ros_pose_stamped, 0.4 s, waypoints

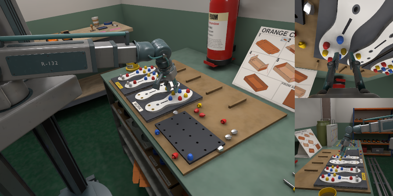R 430 494 73, 3 34 -94, -100 9 0, 26. Base. Camera 740 -208 525, -46 70 -54, 87 47 -12
pose: {position: {x: 0.4301, y: 0.4935, z: 0.0726}, orientation: {x: -0.663, y: 0.729, z: 0.116, w: 0.128}}
gripper: {position: 0.0264}
base: {forward: 0.0000, left: 0.0000, turn_left: 0.000}

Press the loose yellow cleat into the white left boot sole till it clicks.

pose: {position: {x: 0.4311, y: 0.4985, z: 0.0765}, orientation: {x: -0.673, y: 0.740, z: 0.010, w: 0.015}}
gripper: {position: 0.0004}
base: {forward: 0.0001, left: 0.0000, turn_left: 0.000}
